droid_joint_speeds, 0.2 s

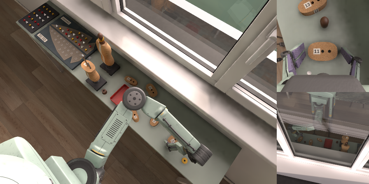R joints -19 105 102 110 -93 -100 -162, 643 -156 20, 11 44 -89, 96 -27 -2, 106. Torso joints 612. Base. Camera 410 -127 1006, 27 30 -92, 71 -70 -2

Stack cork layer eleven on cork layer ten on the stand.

[0.00, 0.00, 0.00, -0.01, 0.00, 0.00, 0.00, 0.28, 0.000, 0.000, 0.000, 0.00]
